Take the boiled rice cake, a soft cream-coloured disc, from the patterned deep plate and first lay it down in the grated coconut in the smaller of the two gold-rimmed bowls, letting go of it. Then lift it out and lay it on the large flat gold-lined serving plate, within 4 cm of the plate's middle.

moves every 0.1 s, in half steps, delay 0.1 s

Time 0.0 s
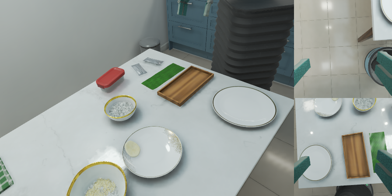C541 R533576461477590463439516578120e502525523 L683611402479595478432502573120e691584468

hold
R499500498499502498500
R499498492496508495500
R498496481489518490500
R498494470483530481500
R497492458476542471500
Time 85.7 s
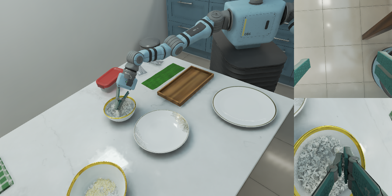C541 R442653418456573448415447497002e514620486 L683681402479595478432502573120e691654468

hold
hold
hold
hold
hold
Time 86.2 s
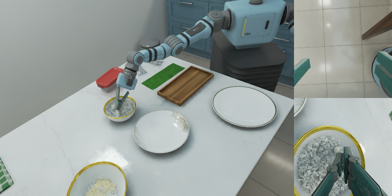C541 R442653418456573448415447497002e514620486 L683681402479595478432502573120e691654468

hold
hold
R500498500 L500498500
R500490500e500490500 L500490500e500490500
R500476500e500478500 L500478500e500478500
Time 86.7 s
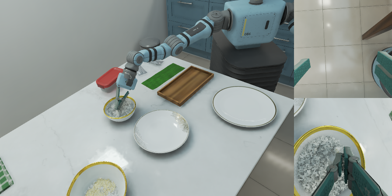C541 R442653418456573448415447497002e514620485 L683681402479595478432502573120e691654468

R501462502e500464500 L501464502e500464500
R501452502500500500505e500454500 L501452502e500456500
R500446500e501448497 L500446500e501450497
R500450500e501452497 L500450500e501454497
R500460500e500460500 L500458500e500458500
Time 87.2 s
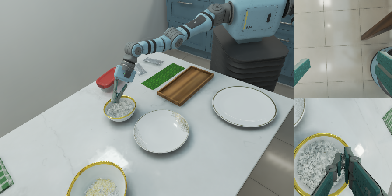C541 R442641418456573448415447497004e514610485 L683669402479595477432502573120e692644468

R500460500e500460500 L500460500e500458500
R500458500e500458500 L500460500e500458500
R500458500e500458500 L500458500e500458500
R502460499e500460500 L501460502e501460502
R502458499e500458500 L501458502e500458500
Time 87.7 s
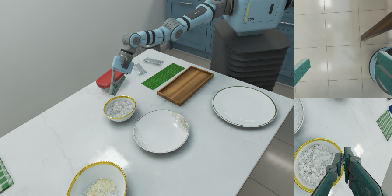C541 R442630418456573448415447497004e514599485 L683658402479595478432502573120e691633468

R500456500e500456500 L502458499e500456500
R501458502e500458500 L502458499e500456500
R501464502e499462503 L500464500e499460503
R500476500e501470502 L500476500e500470504
R500488500 L500490500
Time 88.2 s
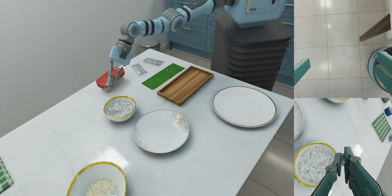C541 R442619418456573448415447497004e514588485 L683647402479595477432502573120e692621468

hold
R500500500
hold
hold
hold
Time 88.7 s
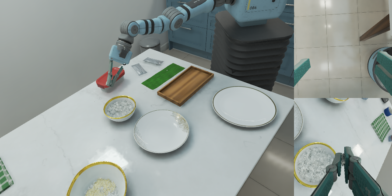C541 R442619418456573448415447497004e514586486 L683647402479595478432502573120e691620468

hold
hold
hold
hold
hold
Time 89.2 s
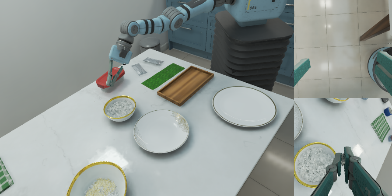C541 R442619418456573448415447497004e514586486 L683647402479595478432502573120e691620468

hold
hold
hold
hold
hold
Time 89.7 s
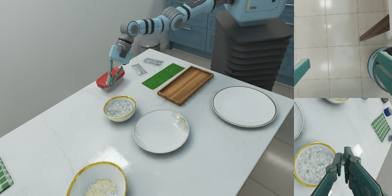C541 R442619418456573448415447497004e514586486 L683647402479595478432502573120e691620468

hold
hold
hold
hold
hold
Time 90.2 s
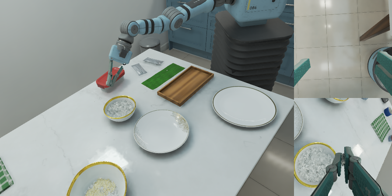C541 R442619418456573448415447497004e514586486 L683647402479595478432502573120e691620468

hold
hold
hold
hold
hold
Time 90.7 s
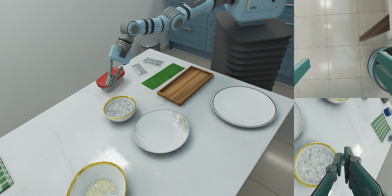C541 R442619418456573448415447497004e514586486 L683647402479595478432502573120e692620468

hold
hold
hold
hold
hold
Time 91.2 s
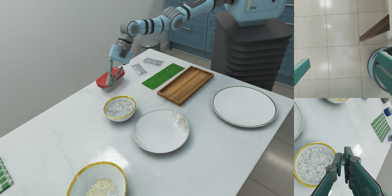C541 R442619418456573448415447497004e514586486 L683647402479595478432502573120e692620468

hold
hold
hold
hold
hold
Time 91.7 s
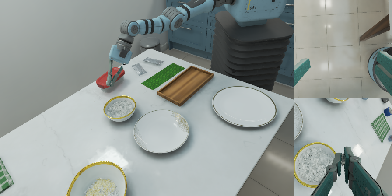C541 R442619418456573448415447497004e514586486 L683647402479595478432502573120e692620468

hold
hold
hold
hold
hold
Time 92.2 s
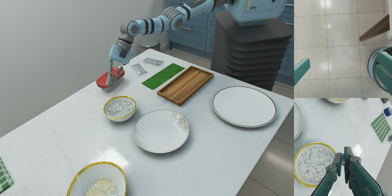C541 R442619418456573448415447497004e514586486 L683647402479595478432502573120e692620468

hold
hold
hold
hold
hold
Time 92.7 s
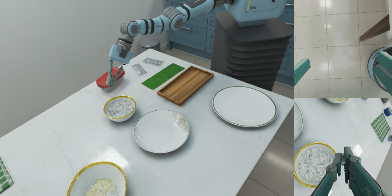C541 R442619418456573448415447497004e514586486 L683647402479595478432502573120e692620468

hold
hold
hold
hold
hold
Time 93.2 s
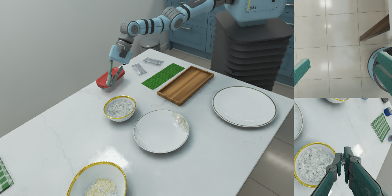C541 R442619418456573448415447497004e514586486 L683647402479595478432502573120e692620468

hold
hold
hold
hold
hold
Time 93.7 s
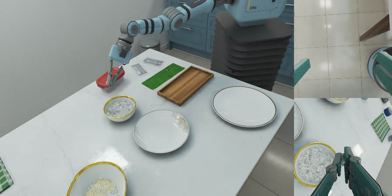C541 R442619418456573448415447497004e514586486 L683647402479595478432502573120e692620468

hold
hold
hold
hold
hold
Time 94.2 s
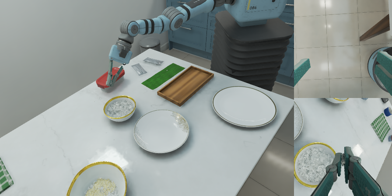C541 R442619418456573448415447497004e514586486 L683647402479595478432502573120e692620468

hold
hold
hold
hold
hold
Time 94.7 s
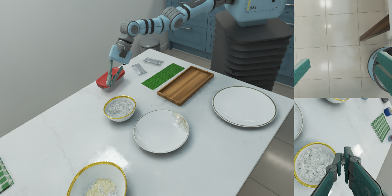C541 R442619418456573448415447497004e514586486 L683647402479595478432502573120e692620468

hold
hold
hold
hold
hold
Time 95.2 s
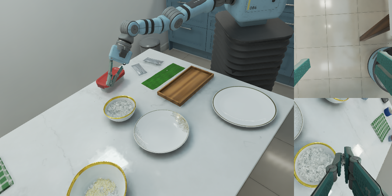C541 R442619418456573448415447497004e514586486 L683647402479595478432502573120e692620468

hold
hold
hold
hold
hold
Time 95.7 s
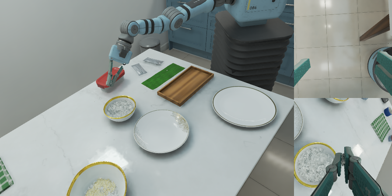C541 R442619418456573448415447497004e514586486 L683647402479595478432502573120e692620468

hold
hold
hold
hold
hold
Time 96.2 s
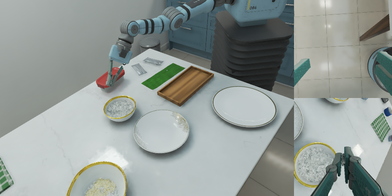C541 R442619418456573448415447497004e514586486 L683647402479595478432502573120e692620468

hold
hold
hold
hold
hold
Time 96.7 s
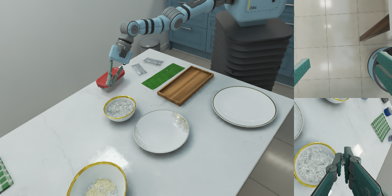C541 R442619418456573448415447497004e514586486 L683647402479595478432502573120e692620468

hold
hold
R506510504505496502500
R510524509512492503500
R516538512518488505500
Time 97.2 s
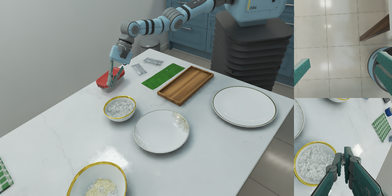C541 R443620419456574449416446494004e513587486 L683647402479595478432502573120e692620468

R522548515520486506500
R522552516523486507500
R523552518523486507500
R523552518523484507500
R523552518525484507500
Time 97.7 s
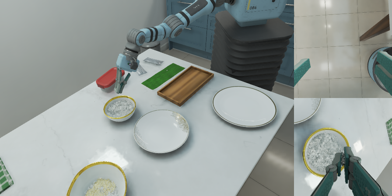C541 R448633422456580459422443473004e514597489 L683647402479595478432502573120e692620468

R522550516524486505500
R522546515522486506500
R515536513515490504500
R510524509510492502526
hold
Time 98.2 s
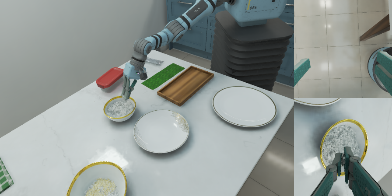C541 R453645426456584469430446454004e515604491 L683647402479595478432502573120e691620468

R503502501503500501500
hold
R500498500500500500500
R500498500
hold
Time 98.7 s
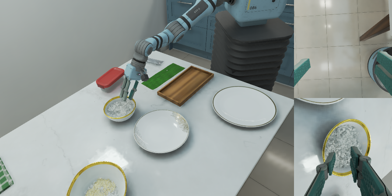C541 R454646426456585470430447452030e515605491 L683647402479595478432502573120e692620468

hold
R501500502
R510502507504500494500
R520504515510500487500
R528506518512500484500
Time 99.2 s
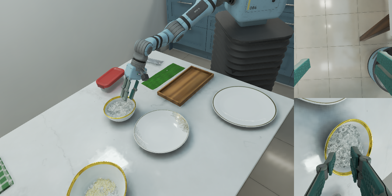C541 R455646427459587472429450451030e515604491 L683647402479595478432502573120e692620468

R528506518512500484500
R522510515509500485500
R513516510507500490500
R503520503504500494500
R500522500
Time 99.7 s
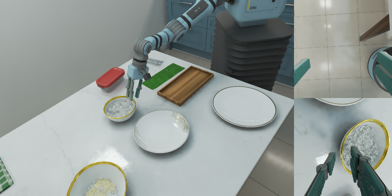C541 R460650431469593479424463447030e516603490 L683647402479595478432502573120e691620468

R497522499
R497522497502500499500
hold
R500502500
hold
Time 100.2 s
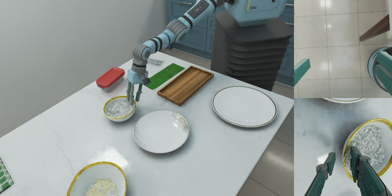C541 R460654430471593480423465447030e517601486 L683647402479595478432502573120e692620468

R498500501500500500478
hold
hold
hold
hold
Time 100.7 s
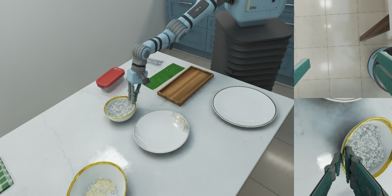C541 R459654430470593480423464447008e517601486 L683647402479595478432502573120e691620468

hold
hold
hold
hold
hold
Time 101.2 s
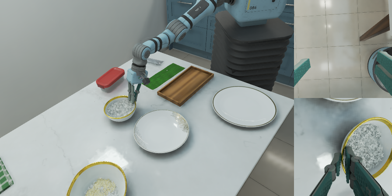C541 R459654430470593479423464447008e517601486 L683647402479595478432502573120e691620468

hold
hold
hold
hold
hold
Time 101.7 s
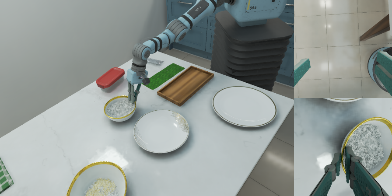C541 R459654430470593479423464447008e517601486 L683647402479595478432502573120e691620468

hold
hold
hold
hold
hold
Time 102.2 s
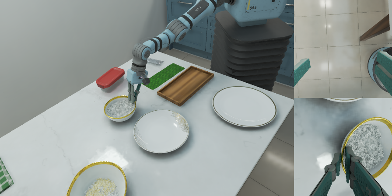C541 R459654430470593479423464447008e517601486 L683647402479595478432502573120e692620468

hold
hold
hold
hold
hold
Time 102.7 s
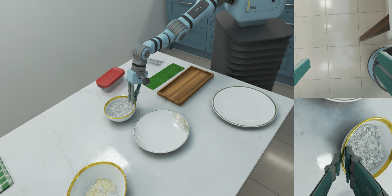C541 R459654430470593479423464447008e517601486 L683647402479595478432502573120e692620468

hold
hold
hold
hold
hold
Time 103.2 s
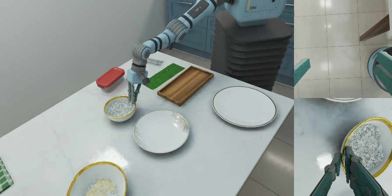C541 R459654430470593479423464447008e517601486 L683647402479595478432502573120e691620468

hold
hold
hold
hold
hold
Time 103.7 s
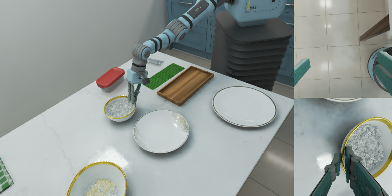C541 R459654430470593479423464447008e517601486 L683647402479595478432502573120e691620468

hold
hold
hold
hold
hold
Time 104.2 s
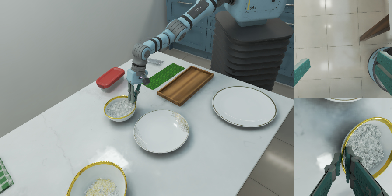C541 R459654430470593479423464447008e517601486 L683647402479595478432502573120e691620468

hold
hold
hold
hold
hold
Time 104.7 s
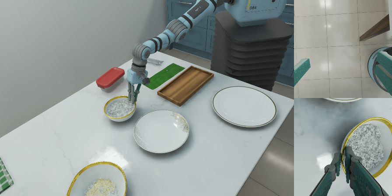C541 R459654430470593479423464447008e517601486 L683647402479595478432502573120e691620468

hold
hold
hold
hold
R503498501
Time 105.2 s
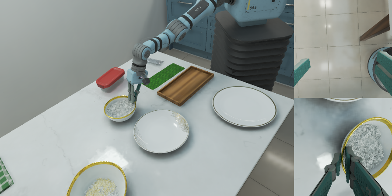C541 R459654430470593479423464447008e517601486 L683647402479595478432502573120e691620468

R503496503
R506496504
R512496508500500500500
R521498513
R528500518
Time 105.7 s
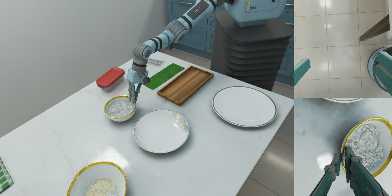C541 R460654431470593479423463447009e517603488 L683647402479595478432502573120e692620468

R534502522
R535502526
R535504526
R535504526
R537504525
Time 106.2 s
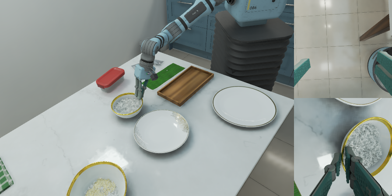C541 R468653436469593479424462447008e513609500 L683647402479595478432502573120e692620468

R538506527
R538506527 L501498502
R538506527
R536504528
R535504526
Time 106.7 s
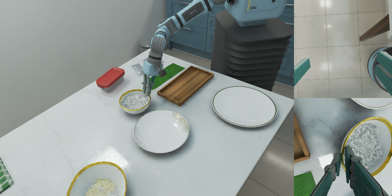C541 R477653442469593479424462447008e508608511 L683647402479595478432502573120e692620468

R535504526
R535504526
R532504523
R528506518
R521504513
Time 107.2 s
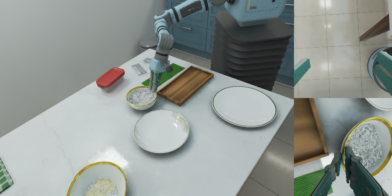C541 R485653447469593479424462447008e504600519 L683647402479595478432502573120e692620468

R516504511
hold
hold
hold
hold
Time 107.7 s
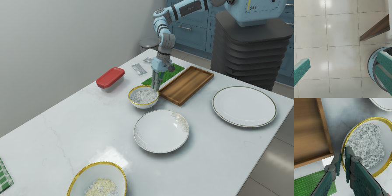C541 R487653448470593479424463447008e503597520 L683647402479595478432502573120e692620468

hold
hold
hold
hold
hold
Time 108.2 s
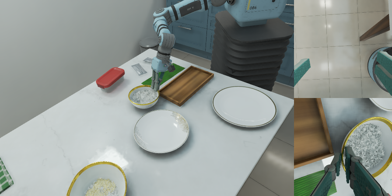C541 R487653448470593479424463447008e503597520 L683647402479595478432502573120e692620468

hold
hold
hold
hold
hold
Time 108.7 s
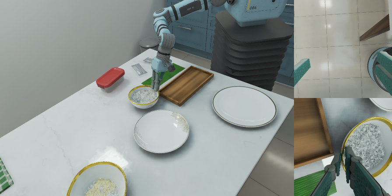C541 R487653448470593479424463447008e503597520 L683647402479595478432502573120e692620468

hold
hold
hold
hold
hold
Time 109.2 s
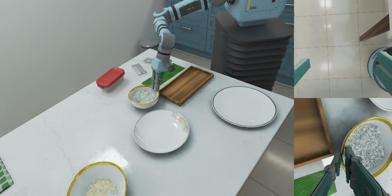C541 R487653448470593479424463447008e503597520 L683647402479595478432502573120e692620468

hold
hold
hold
hold
hold
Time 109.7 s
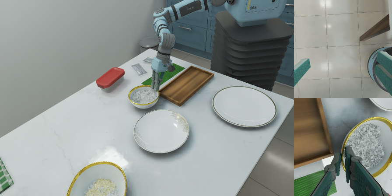C541 R487653448470593479424463447008e503597520 L683647402479595478432502573120e692620468

hold
hold
hold
hold
hold
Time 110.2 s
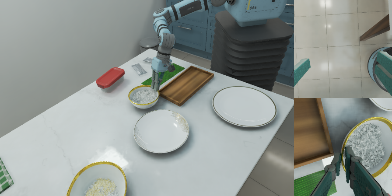C541 R487653448470593479424463447008e503597520 L683647402479595478432502573120e692620468

hold
hold
hold
hold
hold
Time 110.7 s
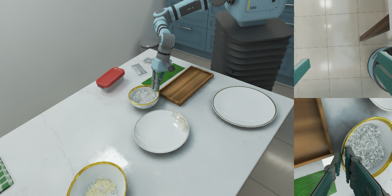C541 R487653448470593479424463447008e503597520 L683647402479595478432502573120e692620468

hold
hold
hold
hold
hold
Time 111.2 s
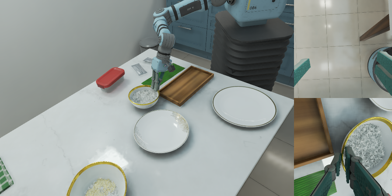C541 R487653448470593479424463447008e503597520 L683647402479595478432502573120e692620468

hold
hold
hold
hold
hold
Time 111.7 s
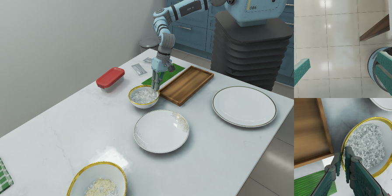C541 R487654448470593479424463447008e503597520 L683647402479595478432502573120e692620468

hold
hold
hold
hold
R501500502501500497504
